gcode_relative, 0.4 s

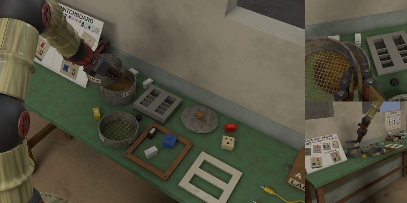R 646 334 164, 63 -3 -78, -3 -100 1, 3. Camera -44 -421 1056, 55 44 -71, 67 -75 5

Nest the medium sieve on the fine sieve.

G91 G1 X5.7 Y-4.8 Z-2.3 A-0.3 B0.1 C0.0 S0.5
